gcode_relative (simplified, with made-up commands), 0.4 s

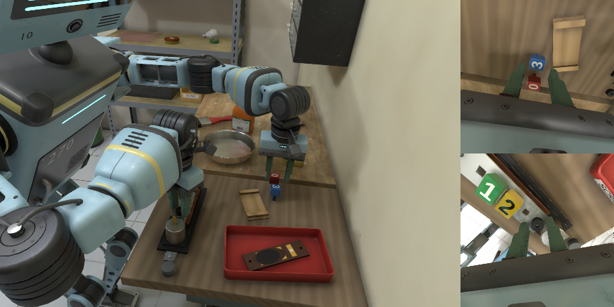R 446 -101 68, 0 -1 -100, 90 -44 0, 29. L 658 61 84, 0 0 -100, -100 -9 0, 39. Base. Camera 655 -587 563, -16 82 -55, 97 22 4

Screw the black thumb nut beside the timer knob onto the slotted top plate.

T1 G91 G1 X0.0 Y0.1 Z0.2 A0.0 B-0.1 C1.2 S15.7
